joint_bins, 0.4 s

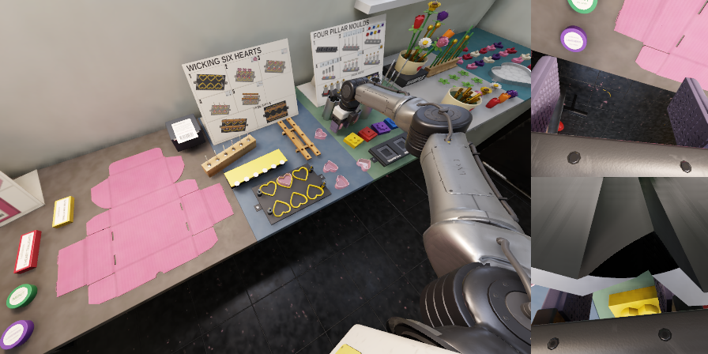R joints 77 63 -98 45 99 -72 -13, 521 -679 808, 0 0 -100, -9 -100 0, 51. L joints 100 48 -92 69 95 -98 21, 620 408 1043, 0 0 -100, 0 -100 0, 94. Torso joints 264. Camera 215 -42 1399, 42 -32 -85, -61 -79 0

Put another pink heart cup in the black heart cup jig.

156 147 116 171 120 116 154 112 128 128 128 128 128 128 128 255 129
